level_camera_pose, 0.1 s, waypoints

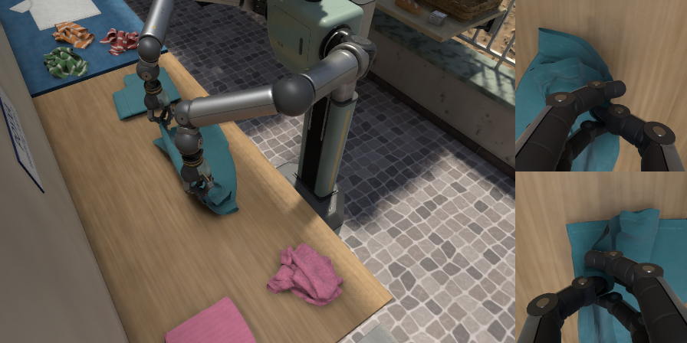R -371 940 1031, 1 100 0, 84 -1 55, 0, tips 0 -3 141, 23 -6 142, 0 15 148, -23 -7 142. L -194 939 697, 1 100 0, -84 0 -55, 0, tips 0 2 140, 23 13 139, 0 -14 148, -23 7 142. Base. Camera 1898, -1 77 64, 100 1 0
R407735508501600500584499555000t500500500i500500500m500500500r500500500 L452735424501600500416500445000t500500500i500500500m500500500r500500500 B500500500

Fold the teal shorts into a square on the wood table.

R405739507501600500583500556000t500520486i500495497m500477490r500495496 L450739423500600499416499445000t500480486m500522491r500506496
